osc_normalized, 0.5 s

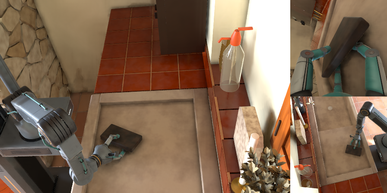R 432 -41 883, 43 82 -37, -18 -33 -93, 61, tips 0 -31 147, 38 17 148, -38 18 148. Camera 719 -828 2044, -10 68 -73, 99 3 -11

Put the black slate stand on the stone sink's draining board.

[-0.069, -0.127, -0.003, 0.000, 0.000, 0.000, 0.35, 0.000, 0.000, 0.000, -0.062, -0.014, -0.005, 0.061, -0.010, -0.009]
